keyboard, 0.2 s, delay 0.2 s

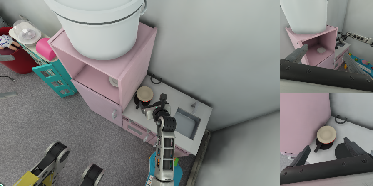R 120 727 272, -17 70 69, 97 0 23, 104. L -368 445 241, 93 23 29, 25 22 -94, 110. Camera 1331, 8 91 40, 100 -8 0

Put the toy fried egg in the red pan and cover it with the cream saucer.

R> r1 s1
